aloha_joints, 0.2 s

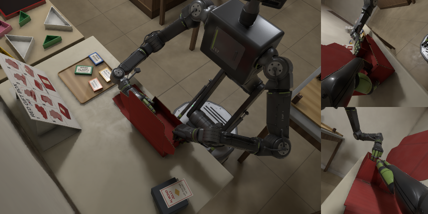R joints 28 30 -25 75 108 -78 -78, 451 -117 4, -7 57 -82, 8 82 57, 28, tips 49 106 74, 26 143 97, 4 153 102, -18 145 97, -40 123 86. L joints 36 43 -42 109 74 -67 -51, 441 121 39, 28 -4 -96, 0 100 -4, 5, tips 15 -37 123, 23 -57 123, 6 -56 123, -10 -43 56, -22 -42 51. Torso joints 414. Base. Camera 882 418 1171, -37 -37 -85, -76 65 5
[0.621, 0.744, -0.730, 1.907, 1.298, -1.171, -0.896, 0.05, 0.015, -0.037, 0.123, 0.023, -0.057, 0.123, 0.006, -0.056, 0.123, -0.010, -0.043, 0.056, -0.022, -0.042, 0.051, 0.484, 0.524, -0.443, 1.308, 1.887, -1.366, -1.362, 0.29, 0.049, 0.106, 0.074, 0.026, 0.143, 0.097, 0.004, 0.153, 0.102, -0.018, 0.145, 0.097, -0.040, 0.123, 0.086, 0.414, 0.000, 0.000, 0.000]

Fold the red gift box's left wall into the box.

[0.610, 0.732, -0.743, 1.878, 1.287, -1.160, -0.914, 0.00, 0.016, -0.051, 0.118, 0.023, -0.054, 0.123, 0.006, -0.051, 0.121, -0.010, -0.043, 0.057, -0.022, -0.042, 0.051, 0.494, 0.510, -0.463, 1.249, 1.876, -1.381, -1.346, 0.31, 0.052, 0.104, 0.077, 0.026, 0.144, 0.097, 0.004, 0.153, 0.102, -0.018, 0.144, 0.098, -0.044, 0.115, 0.093, 0.414, 0.000, 0.000, 0.000]
